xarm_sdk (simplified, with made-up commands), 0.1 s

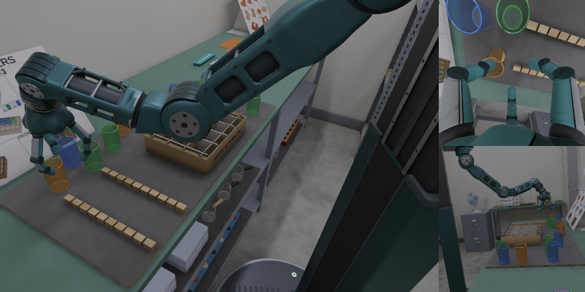R 635 -74 119, 0 0 -100, -76 65 0, 68, tips 0 -42 153, 37 21 153, -37 21 153. Base. Camera 259 427 569, 1 -79 -61, -100 -5 5
arm.set_servo_cartesian([634.9, -74.4, 118.5, -180.0, 0.1, -130.7])
arm.set_gripper_position(391)
arm.move_thumb(0.0, -42.4, 152.6)
arm.move_index(36.5, 21.1, 152.5)
arm.move_middle(-36.5, 21.1, 152.6)
base.move(0.0, 0.0, 0.0)

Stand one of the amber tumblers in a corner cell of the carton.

arm.set_servo_cartesian([643.7, -75.7, 120.4, -180.0, 0.1, -130.0])
arm.set_gripper_position(393)
arm.move_thumb(0.0, -43.2, 152.6)
arm.move_index(36.2, 20.7, 152.5)
arm.move_middle(-36.3, 20.7, 152.6)
